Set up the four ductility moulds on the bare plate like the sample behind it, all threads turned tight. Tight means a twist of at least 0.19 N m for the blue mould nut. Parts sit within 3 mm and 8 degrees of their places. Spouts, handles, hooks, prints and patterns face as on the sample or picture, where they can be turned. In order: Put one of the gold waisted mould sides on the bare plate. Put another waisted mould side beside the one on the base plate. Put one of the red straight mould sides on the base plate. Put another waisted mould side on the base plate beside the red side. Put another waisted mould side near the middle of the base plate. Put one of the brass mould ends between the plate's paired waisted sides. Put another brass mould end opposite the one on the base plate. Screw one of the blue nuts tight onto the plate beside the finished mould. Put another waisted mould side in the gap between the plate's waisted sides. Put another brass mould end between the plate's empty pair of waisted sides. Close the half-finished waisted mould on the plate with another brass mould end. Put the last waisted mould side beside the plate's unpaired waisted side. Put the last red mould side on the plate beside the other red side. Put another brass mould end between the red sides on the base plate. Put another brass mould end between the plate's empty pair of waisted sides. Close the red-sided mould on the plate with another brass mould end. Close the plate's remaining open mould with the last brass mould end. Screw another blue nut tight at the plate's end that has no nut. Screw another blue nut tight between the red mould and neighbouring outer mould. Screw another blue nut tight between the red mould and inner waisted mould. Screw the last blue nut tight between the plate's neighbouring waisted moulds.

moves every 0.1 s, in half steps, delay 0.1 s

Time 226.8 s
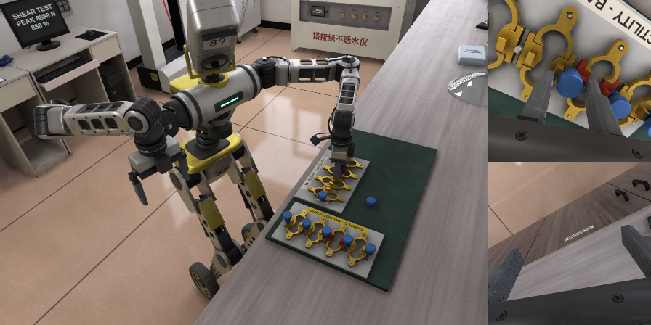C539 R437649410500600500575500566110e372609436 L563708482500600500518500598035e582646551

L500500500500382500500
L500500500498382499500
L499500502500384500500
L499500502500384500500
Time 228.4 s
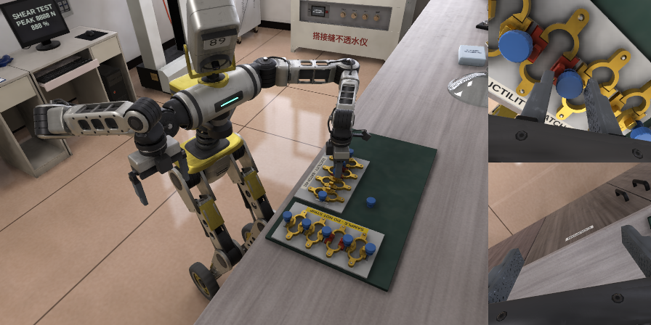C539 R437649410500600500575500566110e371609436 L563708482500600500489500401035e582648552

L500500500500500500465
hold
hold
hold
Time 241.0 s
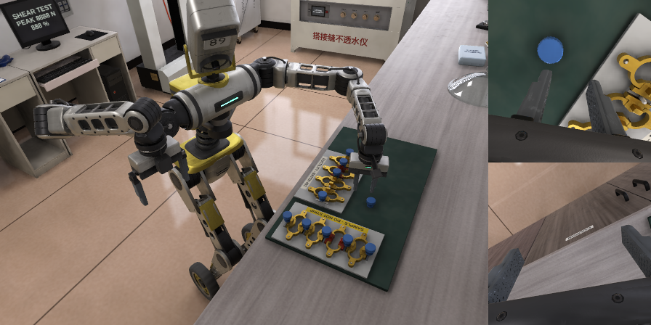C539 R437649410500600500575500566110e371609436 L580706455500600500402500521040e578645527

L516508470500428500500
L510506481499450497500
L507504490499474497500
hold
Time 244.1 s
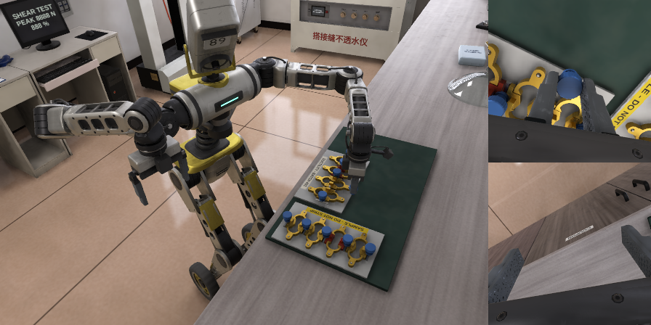C539 R437649410500600500575500566110e371609436 L570705458500600500477500403026e578645529

L455492528500410500500
L457494529500410500500
L457498529501410503500
L464500526501424503500
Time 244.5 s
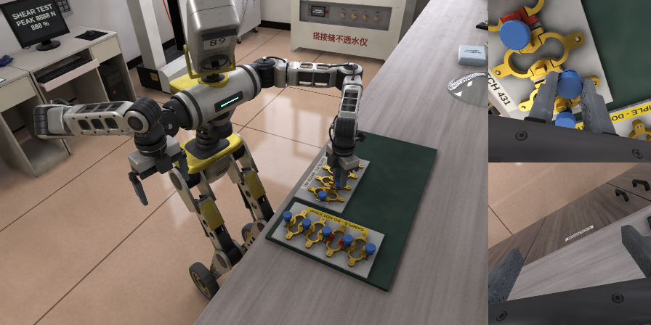C539 R437649410500600500575500566110e372609436 L560704465501600500544499410026e580644534

L474500518500448500500
L485502510500468500500
L493506505502482501500
L496506503502490501500
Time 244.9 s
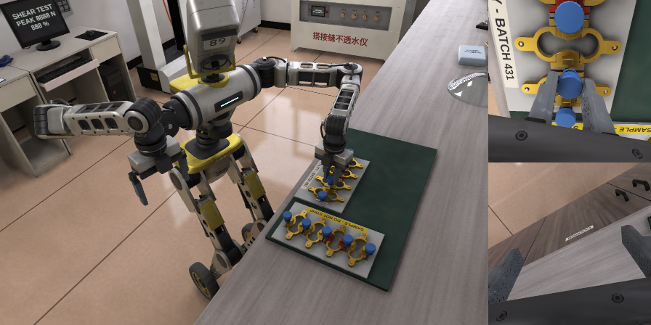C539 R437649410500600500575500566110e372609436 L555704468500600500573500432026e580645536

hold
hold
hold
L500506500
L500510500
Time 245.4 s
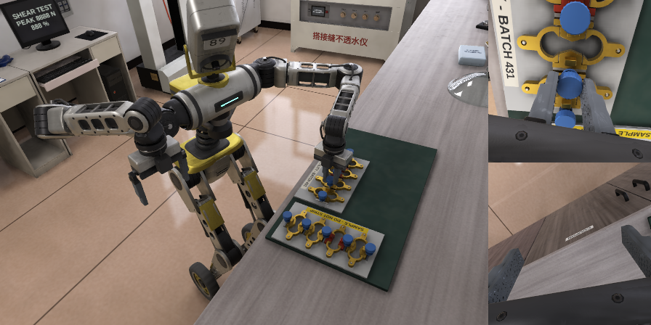C539 R437649410500600500575500566110e372609436 L555705468500600500575500434026e580646536

L500512500
L501510498
L501508498
L500506500498508499500
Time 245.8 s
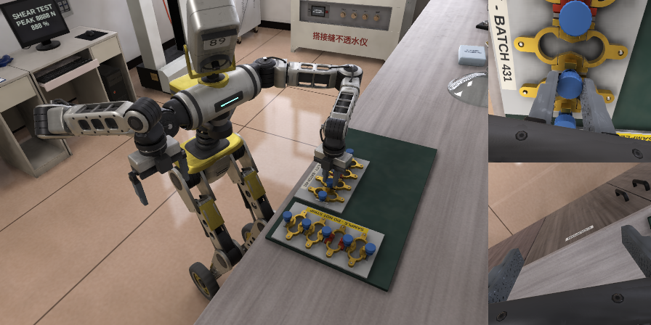C539 R437649410500600500575500566110e372609436 L554707468500600500575500434026e580647536

L500502500498550499500e500494500
L500500500500594500500
L500500500500612500500
L500500500500616500500
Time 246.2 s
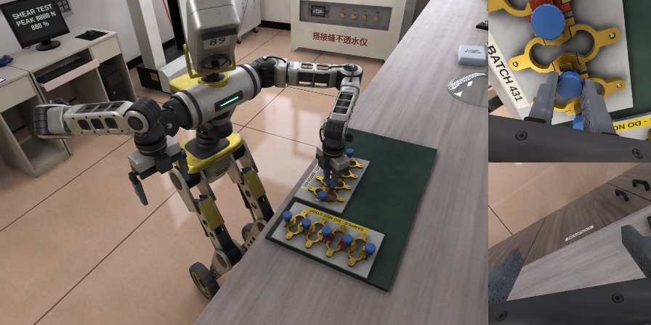C539 R437649410500600500575500566110e371609436 L554708468500600500536500407026e580646536

L500500500500616500500
L500500500500616500500e500494500
L500500500500616500500
L500500500500616500500
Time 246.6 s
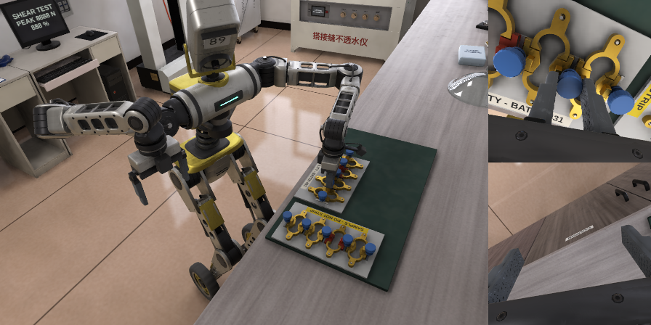C539 R437649410500600500575500566110e371609436 L554708468500600500450500413026e580646536

L500500500500616500500
L500500500500618500500
L500500500500618500500e501490498
L500500500500616500500
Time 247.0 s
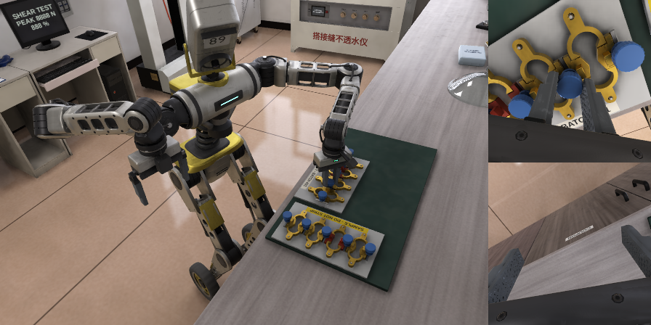C539 R437649410500600500576500566110e371609436 L554708468500600500401500485026e580645536

L500500500500616500500
L500500500500616500500
L500500500500616500500
L500500500500618500500
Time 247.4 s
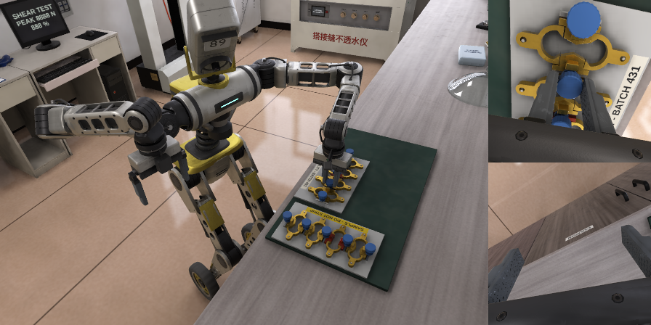C539 R437649410500600500575500566110e372609436 L554708468500600500426500567026e580644535

L500500500500618500500e499492497
L502500501500616500500
L502500501500616500500
L502500501501616498500
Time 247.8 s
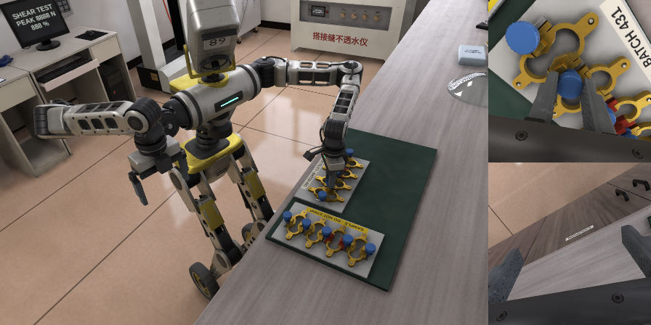C539 R437649410500600500576500566110e372609436 L554708468500600500506500600026e580643535

L500500500500616500500
L500500500500618500500
L500500500500618500500e500490496
L501500498500616500500
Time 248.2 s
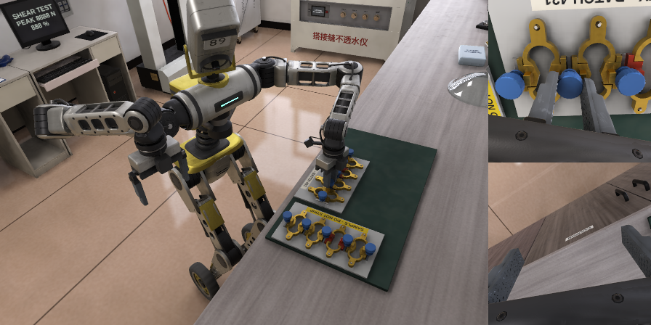C539 R437649410500600500576500566110e372609436 L554708468500600500582500557026e580644535

L501500498500616500500
L501500498500608500500
L501500498500568500500
hold
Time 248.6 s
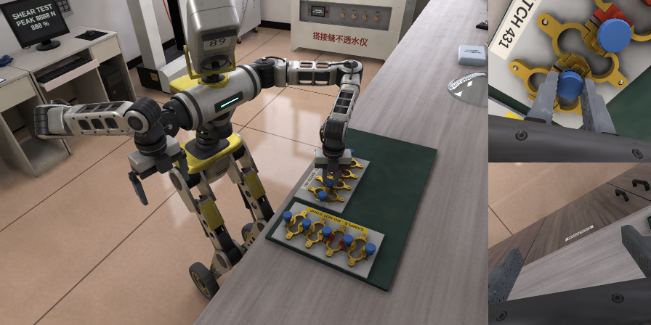C539 R437649410500600500575500566110e372609436 L554708468500600500598500480026e580643535

hold
L500500500500500500500
hold
L501500498500498500510
L500500500500484500509
L500500500500464500500
